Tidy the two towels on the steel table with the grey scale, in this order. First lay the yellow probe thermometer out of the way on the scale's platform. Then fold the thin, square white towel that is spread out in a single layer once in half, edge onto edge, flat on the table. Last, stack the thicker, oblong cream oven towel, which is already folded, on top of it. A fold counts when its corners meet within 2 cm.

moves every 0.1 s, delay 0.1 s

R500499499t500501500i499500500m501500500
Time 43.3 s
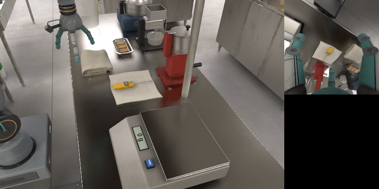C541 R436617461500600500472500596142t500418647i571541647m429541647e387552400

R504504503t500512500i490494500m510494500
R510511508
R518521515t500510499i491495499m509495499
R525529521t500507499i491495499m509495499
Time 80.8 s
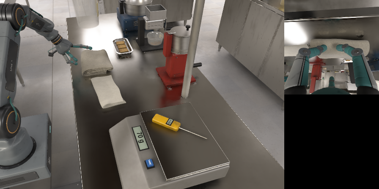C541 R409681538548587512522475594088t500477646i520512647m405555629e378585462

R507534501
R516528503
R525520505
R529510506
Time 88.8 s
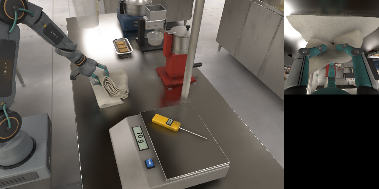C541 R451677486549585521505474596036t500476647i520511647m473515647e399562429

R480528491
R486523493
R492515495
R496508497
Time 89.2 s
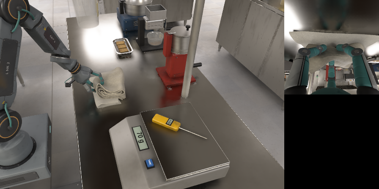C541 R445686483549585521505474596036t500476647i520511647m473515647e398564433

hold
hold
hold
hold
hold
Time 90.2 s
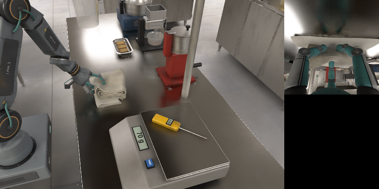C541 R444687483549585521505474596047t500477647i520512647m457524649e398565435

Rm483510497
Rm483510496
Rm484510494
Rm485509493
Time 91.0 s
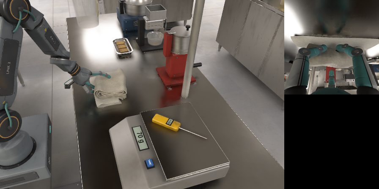C541 R444688483549585521505474596075t500477647i520512647m422545640e398565435

Rm496502499
R499499498t500485501i516509500m522487508
R494498496t500468501i531518500m530482508
R487496493t500458500i539522499m517490505
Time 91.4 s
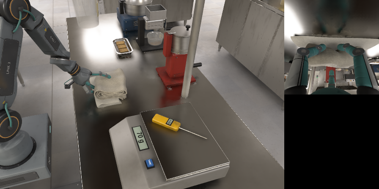C541 R444688483549585521505474596081t500468647i527516647m429541644e398565435

R480490490t500456499i534520500m493504501
R476484489500500501500t500474499i523513499
R482476490498500504500i513508499
R491469494496500508500t500495499
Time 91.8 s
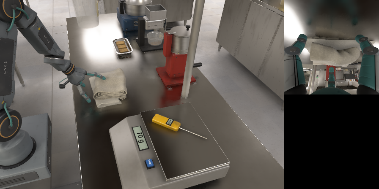C541 R438684480548585520505474596142t500421647i568539648m429541647e395563432

R500465498495500511500i502501499
R504463502495500514500t500498500
R505462503494500516500
R506461504494499517500t500501500
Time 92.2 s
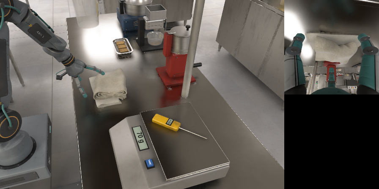C541 R438674479539591515509480598142t500417647i571541647m428541647e392558422

R505461504494499518500
R504465504495499515500
R503470503497499511500
R502479502
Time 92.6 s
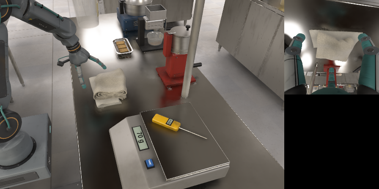C541 R439662480523597509511488599142t500418647i571541646m428541647e393557417

hold
hold
hold
hold
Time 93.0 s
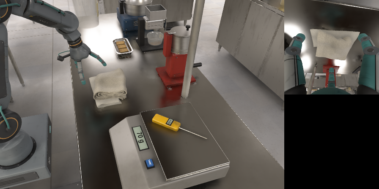C541 R439658481519598509511489599142t500418647i571541646m428541647e394556416

hold
hold
hold
hold
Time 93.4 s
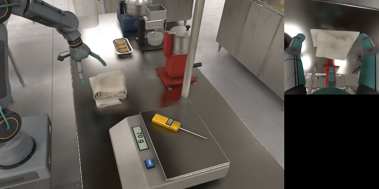C541 R439658481519598508511489599142t500418647i571541646m428541647e394556416

hold
hold
hold
hold
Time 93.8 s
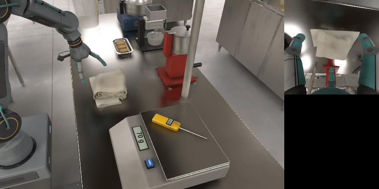C541 R439658481519598508511489599142t500418647i571541646m428541647e394556416

done
